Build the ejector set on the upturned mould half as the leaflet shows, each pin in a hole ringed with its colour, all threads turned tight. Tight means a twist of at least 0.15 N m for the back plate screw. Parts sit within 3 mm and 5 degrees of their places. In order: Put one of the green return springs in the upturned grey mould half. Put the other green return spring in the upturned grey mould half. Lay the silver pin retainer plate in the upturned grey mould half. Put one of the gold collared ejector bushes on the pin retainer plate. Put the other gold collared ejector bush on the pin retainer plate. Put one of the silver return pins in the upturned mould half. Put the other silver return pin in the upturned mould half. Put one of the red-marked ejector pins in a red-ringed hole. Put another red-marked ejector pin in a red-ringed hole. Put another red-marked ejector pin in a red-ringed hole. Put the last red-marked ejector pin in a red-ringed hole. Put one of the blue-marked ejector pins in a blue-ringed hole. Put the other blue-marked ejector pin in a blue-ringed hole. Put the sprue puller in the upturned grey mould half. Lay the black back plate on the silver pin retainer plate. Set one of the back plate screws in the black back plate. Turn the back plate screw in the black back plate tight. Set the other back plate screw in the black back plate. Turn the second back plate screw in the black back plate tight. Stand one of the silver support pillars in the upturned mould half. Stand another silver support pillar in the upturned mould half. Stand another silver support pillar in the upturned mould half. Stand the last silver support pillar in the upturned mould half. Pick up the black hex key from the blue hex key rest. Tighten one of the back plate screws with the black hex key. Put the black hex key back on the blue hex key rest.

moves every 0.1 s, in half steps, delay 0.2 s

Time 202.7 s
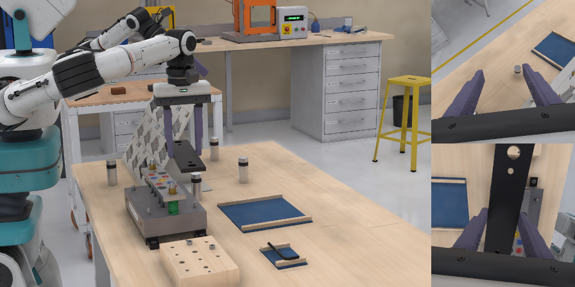C515 R477608623500600500403500478056e431548562 L487579738572564474467500406072e389569802

R445524559502488502500e516498520
R461544543500492502500e516506516
R478548522e512510510
R492536508e508512502
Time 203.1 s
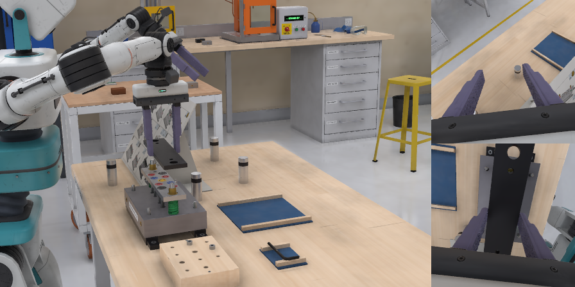C515 R463612636500600500405500469056e434546566 L487579739572564474467500406072e389568802

R498516502e504508500
hold
hold
hold
